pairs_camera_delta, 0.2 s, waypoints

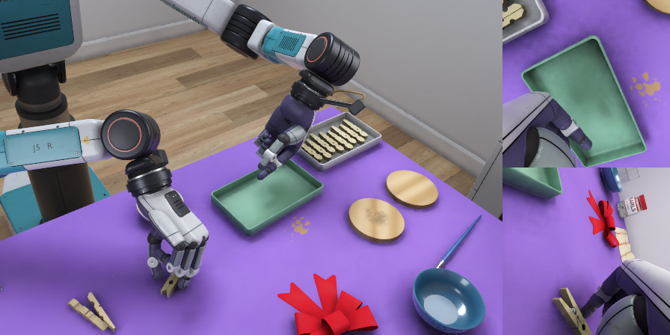R -119 164 685, -26 94 24, 92 31 -24, 11, tips 14 26 122, 15 66 122, 6 37 87, -9 31 78, -18 32 70. L 23 2 795, -63 69 -36, 5 -43 -90, 10, tips 15 -27 122, 15 -68 123, 7 -36 86, -9 -31 79, -18 -32 71. Camera 1357, 9 -75 -66

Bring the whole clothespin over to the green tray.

R: position x=+0 y=+1 z=+0 rotation rx=+0.0 ry=+0.0 rz=-0.1 grip=-4 thumb thumb_x=+1 thumb_y=+5 thumb_z=+0 index index_x=+0 index_y=+0 index_z=+0 middle middle_x=+0 middle_y=+0 middle_z=+0 ring ring_x=+0 ring_y=-1 ring_z=+0 little little_x=+1 little_y=+1 little_z=+0 | L: position x=+0 y=+0 z=+0 grip=+1 thumb thumb_x=+0 thumb_y=+0 thumb_z=+0 index index_x=+0 index_y=+0 index_z=+0 middle middle_x=+0 middle_y=+0 middle_z=+0 ring ring_x=+0 ring_y=+0 ring_z=+0 little little_x=+0 little_y=+0 little_z=+1
